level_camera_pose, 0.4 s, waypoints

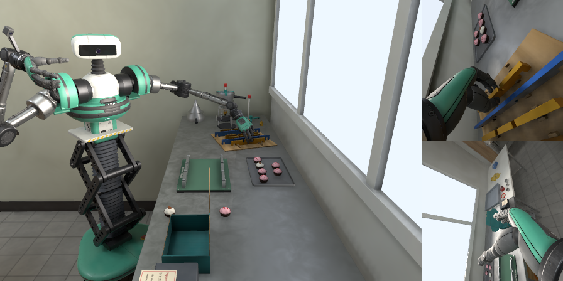R -502 134 1064, 100 4 8, 5 40 -92, 96, tips 15 -12 123, 21 106 124, 4 106 125, -13 107 122, -28 104 102. L 212 627 1709, 40 91 12, -27 -1 96, 16, tips 15 -31 124, 23 -63 126, 6 -63 125, -10 -40 66, -21 -39 60. Base. Camera 660, 0 35 94, 100 0 0
R375534516600504508505540408096t500500500i500500500m500500500r500500500l500500500 L553657677540591512473499596016t500500500i500500500m500500500r500500500l500500500 B500500500

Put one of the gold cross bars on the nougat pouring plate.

R375533516600504507505540408096 L553657677540591512472499596004t500496500i500510500m500507500
